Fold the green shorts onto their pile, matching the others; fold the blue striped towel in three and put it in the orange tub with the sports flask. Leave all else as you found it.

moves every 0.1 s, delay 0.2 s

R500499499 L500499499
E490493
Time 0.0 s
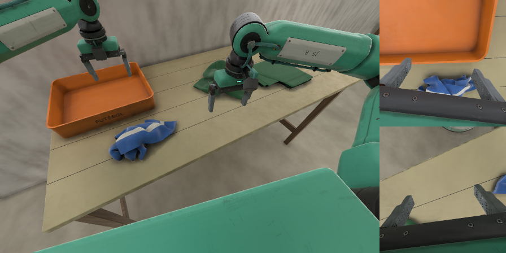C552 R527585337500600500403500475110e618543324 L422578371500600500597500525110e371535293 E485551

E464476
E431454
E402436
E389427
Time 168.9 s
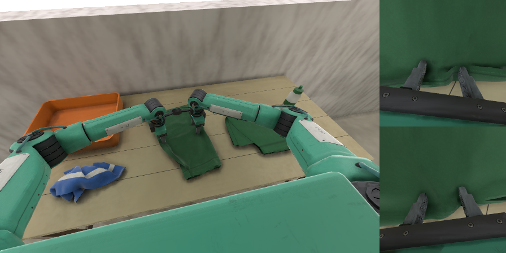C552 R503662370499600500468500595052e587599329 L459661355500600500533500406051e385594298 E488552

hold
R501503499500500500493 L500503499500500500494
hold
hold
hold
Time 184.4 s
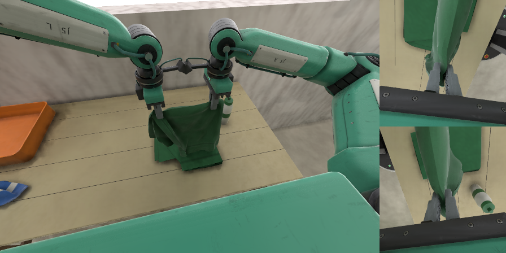C552 R515589341500600500476500597010e605555331 L469589329500600500524500403010e395494289 E488552

hold
hold
hold
hold
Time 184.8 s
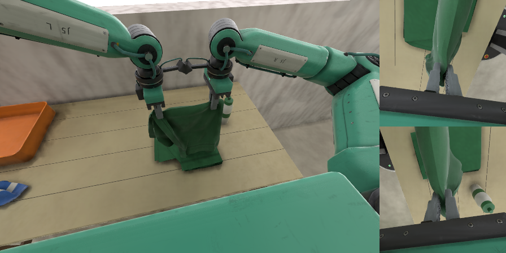C552 R515589341500600500476500597010e605555331 L469589329500600500524500403010e395494289 E488552

hold
Re502487499 Le500501501
Re503473497
Re505466495
Re504465494
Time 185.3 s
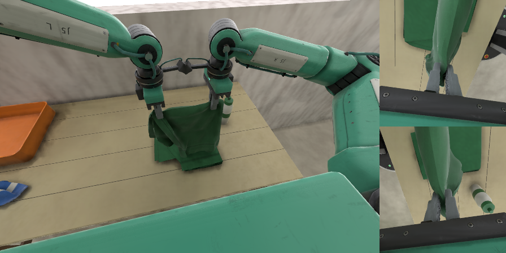C552 R515589341500600501476500597010e606549330 L469589329500600500524500403010e395493289 E488552

Re502468494
Re500469494
Re498467493
Re497465492
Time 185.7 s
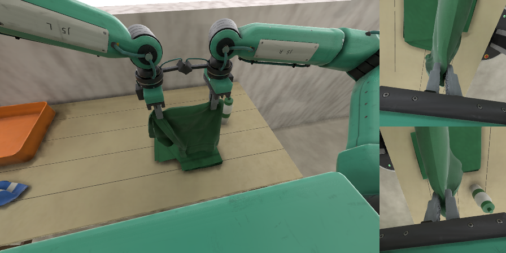C552 R515589341500600501476500597010e607535328 L469589329500600500524500403010e395493289 E488552

Re495467492
R500499498e494467491
Re492467491
Re490467490
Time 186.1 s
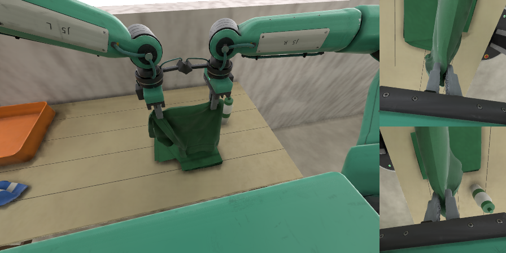C552 R515589341500600501476499597010e605520324 L469589329500600500524500403010e395493289 E488552

Re491476493
hold
hold
hold
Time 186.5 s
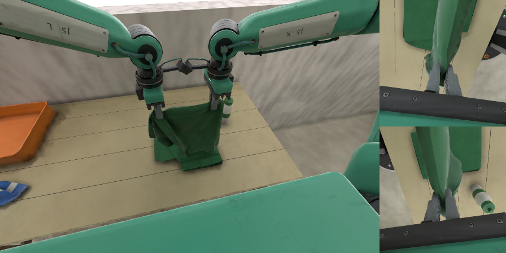C552 R515589341500600501476499597010e603511321 L469589329500600500524500403010e395493289 E488552

hold
hold
hold
hold
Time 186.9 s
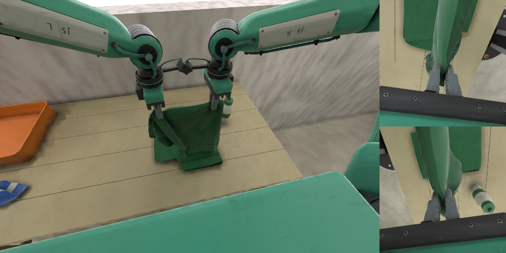C552 R515589341500600501476500597010e603511321 L469589329500600500524500403010e395493289 E488552

R504498485499500499500 L504499485499500500500
R508498471498500499500 L508499471498500500500
R512498459497501499500e512498491 L512499458497500499500e505490493
R513499454495501499500e513498490 L513499452496500499500e513481488
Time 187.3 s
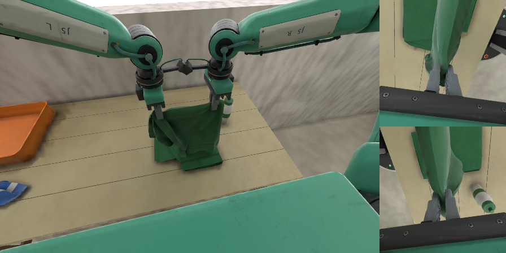C552 R516589338501600500476500597010e604511320 L470589327500600499524499403010e396493289 E488552

R513500454495500499500e512499491 L513500454495500499500e520476486
R512500459495500499500e511501493 L511500459495500499500e520478487
R510501465495500499500e508501495 L510501465495501499500e516485490
R508501470494500499500e506502496 L508502470495501499500e513490493
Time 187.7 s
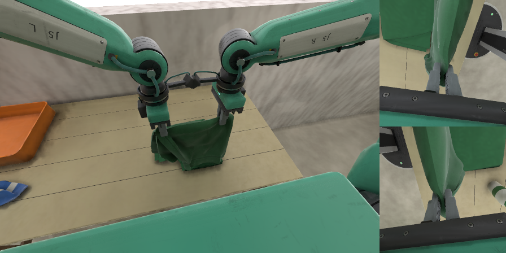C552 R521589321501600495476505597010e609510316 L475589310501600494524494403010e401485284 E488552

R505501476495500499500 L506502476495500499500e512492495
R504502481495501498500 L504502481496500499500e511492496
R503505488495501498500 L502505487496500499500e509497500
R501509493496500499500 L500510492496500499500e509501505
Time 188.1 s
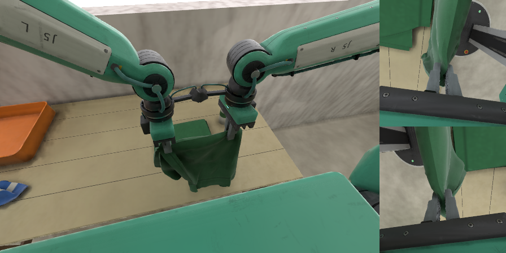C552 R525590309502599488476513596010e612510314 L479590297502599487523487404010e408479280 E488552

R500520496496500500500 L500521496496500499500e518503509
R499530499496500499500 L499530499496500499500e526504513
R499532504497500499500 L499532504497500499500e520511518
R497527509498500499500 L497528509497500499500
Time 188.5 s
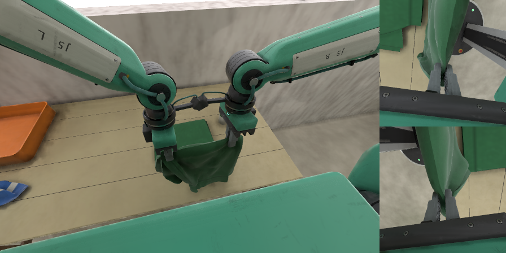C552 R526595305504598481477519596010e612513316 L480596294504598482523481404008e414478281 E488552

R495524515497500500500 L494526515497500499500
R493522520497500499500 L493523520497500500500
R494521523497500499500 L493521523497500500500
R494519523497500499500 L494519523497500499500
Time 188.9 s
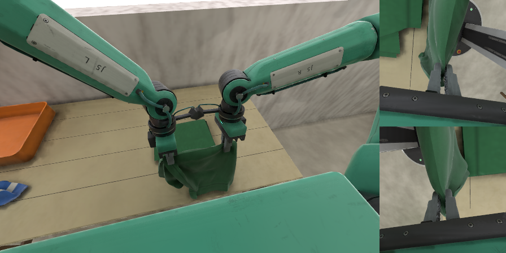C552 R524608309505597476478524594010e607519322 L478608298505597477523476406008e418485290 E488552

R494516523497500500500 L494516523497500499500
R493515524497500500500e487510511 L492515525497500499500e486529518
R493514525497500499500 L492514526497500499500e485531518
R492514526497500499500 L492514526497499500500e489529516
